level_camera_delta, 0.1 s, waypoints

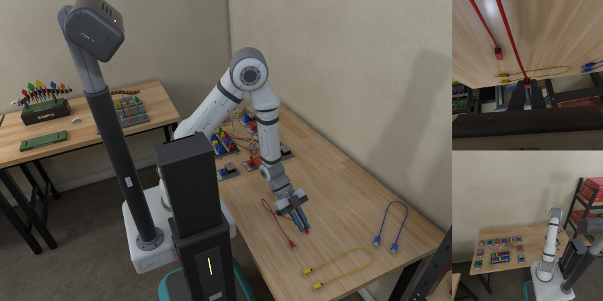R 203 832 656, 42 68 -59, 86 -10 50, 11. Base. Camera 910, -4 60 80, 100 7 0

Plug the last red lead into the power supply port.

R523354538516509453489 B501500500
